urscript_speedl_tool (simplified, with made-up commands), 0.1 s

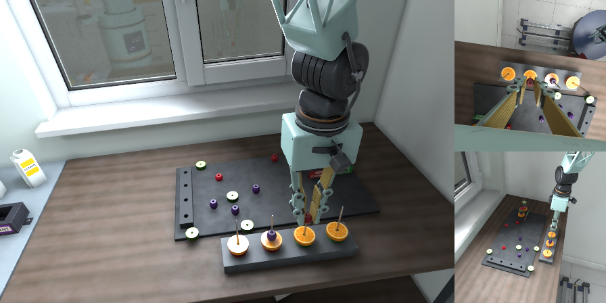R 144 525 442, 0 100 0, -99 0 -11, 22. Base. Camera 659, -4 61 79, 100 7 0

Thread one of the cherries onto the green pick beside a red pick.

speedl(in_tool([-0.001, 0.002, 0.114, 0.00, 0.00, 0.00]), a=5)
rq_move(227)
set_base([0.000, 0.000, 0.00])
